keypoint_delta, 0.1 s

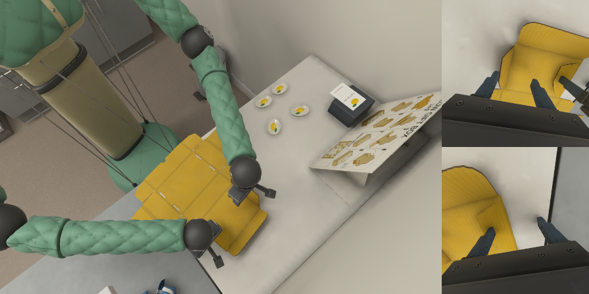R -131 948 93, 2 100 2, -66 3 -75, 89. L -5 896 238, -4 100 -4, -65 -5 -76, 67. Base. Camera 967, -9 90 43, 100 10 0

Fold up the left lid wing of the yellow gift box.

R502511504497504498490497492 L496509496481484480470508467 B500500500
